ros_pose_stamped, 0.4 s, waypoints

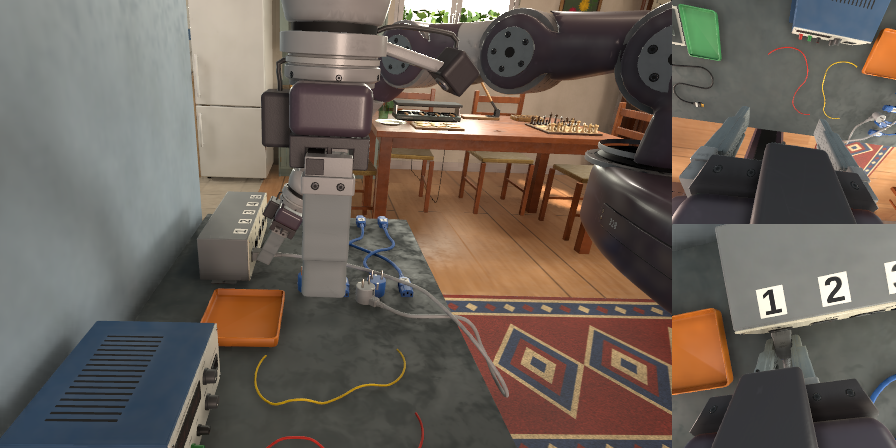R 528 -545 45, 46 -1 -89, 1 -100 2, 23. L 407 -35 301, 0 0 -100, 0 -100 0, 94. Camera 406 275 444, -2 -93 -37, -100 1 4
right_pose: {position: {x: 0.5281, y: -0.5454, z: 0.0446}, orientation: {x: 0.971, y: 0.008, z: 0.237, w: 0.006}}
right_gripper: {position: 0.0228}
left_pose: {position: {x: 0.4066, y: -0.0355, z: 0.3013}, orientation: {x: -1.000, y: 0.000, z: -0.002, w: 0.001}}
left_gripper: {position: 0.0940}

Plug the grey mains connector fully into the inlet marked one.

right_pose: {position: {x: 0.5343, y: -0.5443, z: 0.0426}, orientation: {x: 0.972, y: 0.008, z: 0.236, w: 0.007}}
right_gripper: {position: 0.0010}
left_pose: {position: {x: 0.4123, y: -0.0339, z: 0.2992}, orientation: {x: -1.000, y: 0.000, z: 0.000, w: 0.001}}
